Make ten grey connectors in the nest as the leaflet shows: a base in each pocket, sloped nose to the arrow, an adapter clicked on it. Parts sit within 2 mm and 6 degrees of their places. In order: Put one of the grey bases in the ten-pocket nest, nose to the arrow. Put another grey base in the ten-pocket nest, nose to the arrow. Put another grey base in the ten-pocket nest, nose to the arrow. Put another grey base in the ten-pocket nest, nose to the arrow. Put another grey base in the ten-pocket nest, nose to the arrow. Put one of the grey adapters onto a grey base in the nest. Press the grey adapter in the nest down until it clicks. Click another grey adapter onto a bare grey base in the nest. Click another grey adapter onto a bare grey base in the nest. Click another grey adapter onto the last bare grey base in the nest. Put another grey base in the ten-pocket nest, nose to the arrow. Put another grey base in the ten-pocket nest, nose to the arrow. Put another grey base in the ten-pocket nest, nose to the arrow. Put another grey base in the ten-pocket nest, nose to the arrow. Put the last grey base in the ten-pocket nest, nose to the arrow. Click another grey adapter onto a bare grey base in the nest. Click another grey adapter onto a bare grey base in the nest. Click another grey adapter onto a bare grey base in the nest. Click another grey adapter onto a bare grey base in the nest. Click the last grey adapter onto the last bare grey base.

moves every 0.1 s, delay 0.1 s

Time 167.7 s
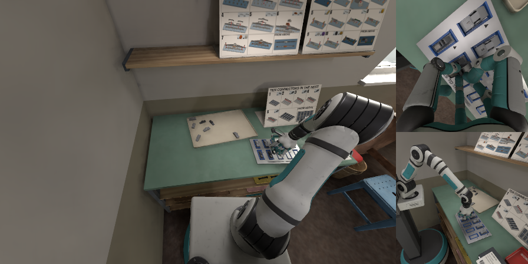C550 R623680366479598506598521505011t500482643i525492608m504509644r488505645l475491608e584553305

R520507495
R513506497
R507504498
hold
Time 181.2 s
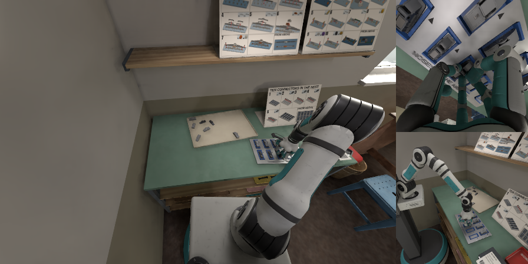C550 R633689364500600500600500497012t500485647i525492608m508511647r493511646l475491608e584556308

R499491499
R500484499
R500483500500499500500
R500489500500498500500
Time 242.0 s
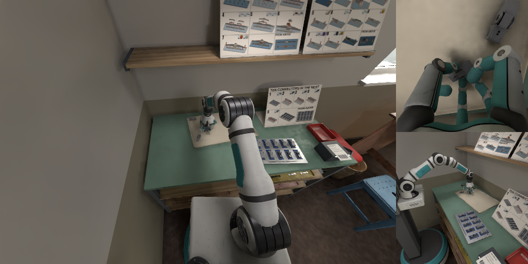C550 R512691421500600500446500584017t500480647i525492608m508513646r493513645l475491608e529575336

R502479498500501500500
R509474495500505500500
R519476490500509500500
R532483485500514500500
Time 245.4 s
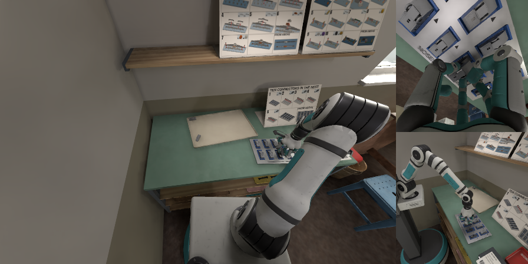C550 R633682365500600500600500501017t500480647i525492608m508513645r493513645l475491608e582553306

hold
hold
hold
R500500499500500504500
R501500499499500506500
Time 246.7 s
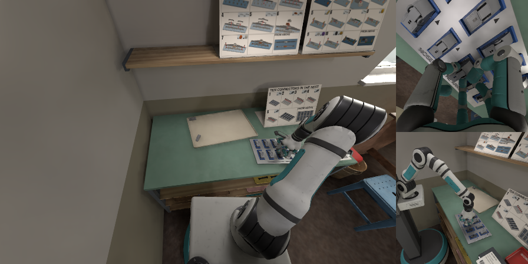C550 R633685365492600500600508501017t500480647i525492608m508513645r493513645l475491608e586557308

hold
hold
R499503499
R499507499
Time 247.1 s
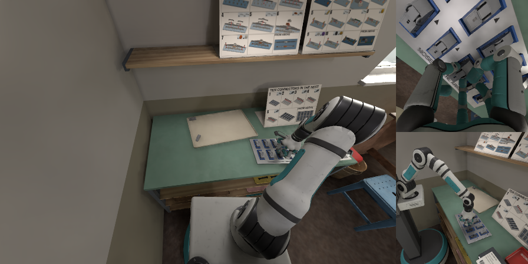C550 R633686365492600500600508501017t500480647i525492608m508513645r493513645l475491608e586557308

R499509499
R500507500
R500505499
R499504499
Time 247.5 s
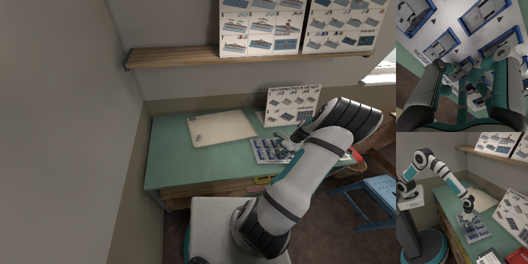C550 R633689365492600500600508501017t500480647i525492608m508513645r493513645l475491608e587559309

R499502499
R499500499t500502500m503501503r496500503
Rt500504499m505500503r495498503
Rt500505499m505499503r495496502
Rt500507498m506498502r495496502
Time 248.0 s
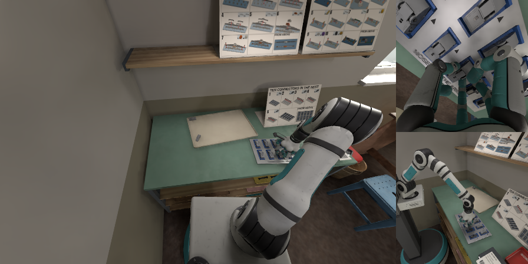C550 R633689365492600500600508501020t500480648i525492608m509514647r490514647l475491608e587559309

Rt500509497m505497501r495496501
Rt500496498m510507501r491505501
Rt500489497m507505500r491504500
Rt500490496m506506500r492505500
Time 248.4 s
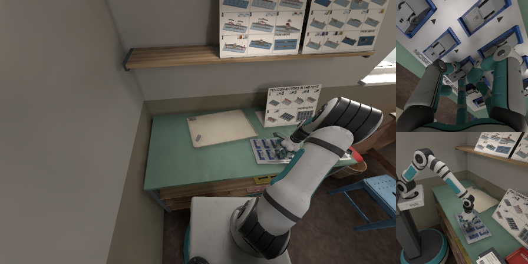C550 R633689365493600500600507501024t500478647i525492608m513515648r488514648l475491608e587558309

Rt500489498m503509499r494507499
Rt500497502m501511500r498509499
Rt500501503m499513501r499513500
Rt500504503m498502501r502510502
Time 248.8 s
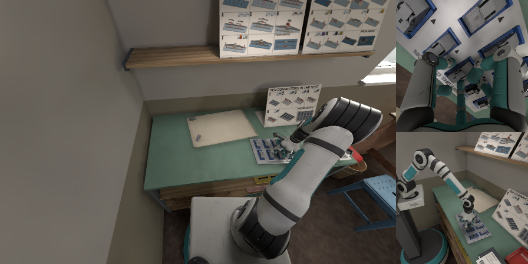C550 R633690365492600500600508501043t500468646i525492608m516524647r483521646l475491608e587559309

Rt500504501m499496501r502501501
Rm499489500r502495501
Rm501487500r502490500
Rm500487499r501493500
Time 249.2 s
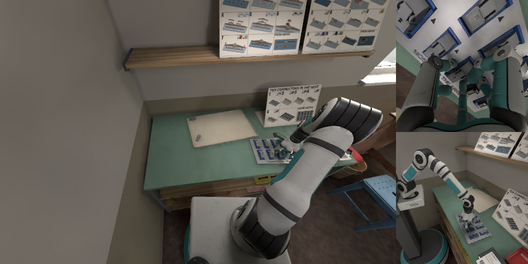C550 R633689365492600500600508501038t500472648i525492608m515520648r485524648l475491608e587559309

Rm500498499r501494499
Rm500503498r500498499
R499498499m501510499r500501500
R499489499m499511499r499503500
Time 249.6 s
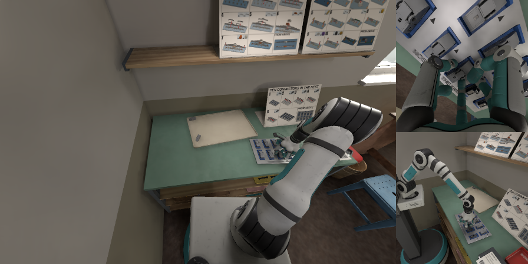C550 R633690365492600500600508501033t500472648i525492608m515517648r486518647l475491608e587559309

R498480500500499500500m500505500
R490478502500495500500t500501499m501499500
R480481504501490500500m501496500
R467487507502483500500
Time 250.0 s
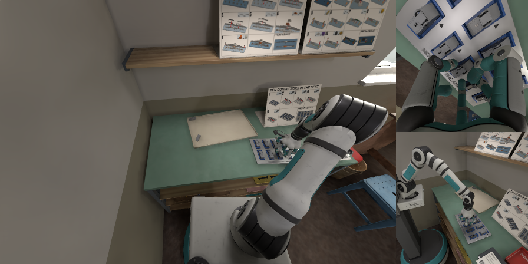C550 R630682365492600499600508506038t500473647i525492608m515524647r485521647l475491608e584555307

R457492510502477500500
R449496513502471499500
R445498514502466499500
R443499513502464500500r500501499
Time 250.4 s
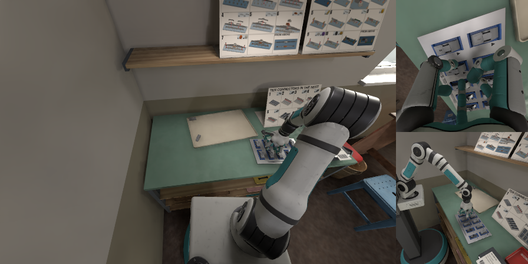C550 R611680370494600500591506542037t500473647i525492608m515522647r485521647l475491608e575550307

R442499513502463500500
R443499514503463500500
R443499514502464500500
R443499514502464500500
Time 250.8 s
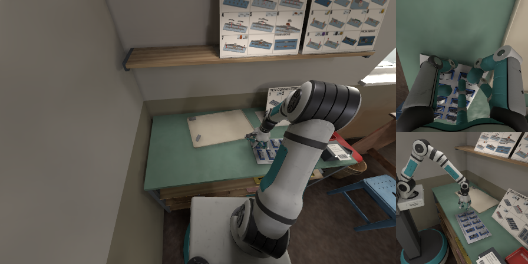C550 R587680376495600499555503583037t500473647i525492608m515522647r485521646l475491608e564546309

R443499514502464499500
R443499513502464500500
R443499513502463500500
R444500514501463500500
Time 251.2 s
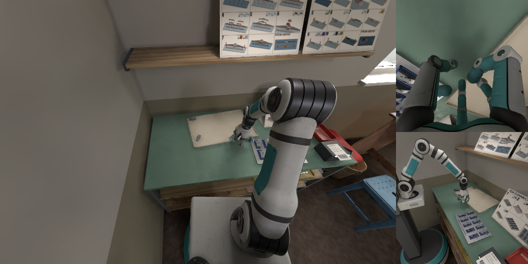C550 R565680382497600500511501599037t500473647i525492608m515522647r485522646l475491608e553546311

R444500514501464500500
R444499514501464500500
R444499513501464500500
R443499513501464500500
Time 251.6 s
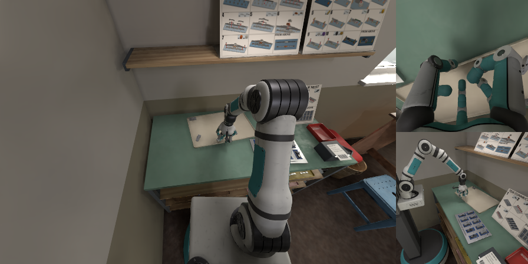C550 R538680389498600499451500587037t500473647i525492608m515522647r485522646l475491608e542547314

R444499514501464500500
R447500513501468499500
R452500512501474500500
R458501510500481500500
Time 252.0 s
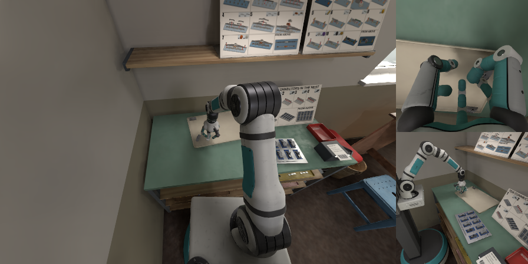C550 R514680395500600500415500553037t500473647i525492608m515522647r485522646l475491608e532551318

R464501508500487500500
R471503507500493501500
R478504505
R485503503
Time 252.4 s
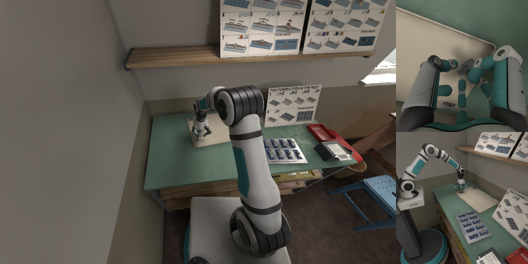C550 R499681399500600499407501538037t500473647i525492608m515522647r485522646l475491608e524556321

R490502501501500500500
R496500501
hold
hold
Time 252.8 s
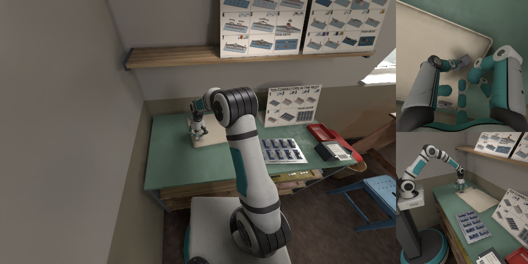C550 R495682400500600500407500537037t500473647i525492608m515522647r485522646l475491608e522558322

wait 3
R502499499
hold
hold
R501499499
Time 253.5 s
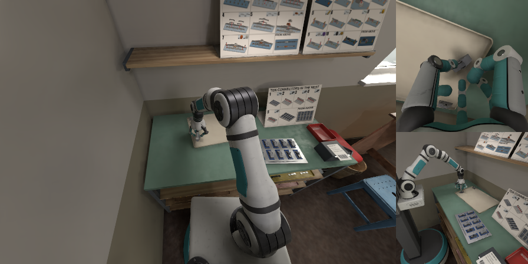C550 R496682400500600500407500538037t500473647i525492608m515522647r485522646l475491608e522558322

hold
R501500499
R501507499
R501515499
R501517499
R500514499
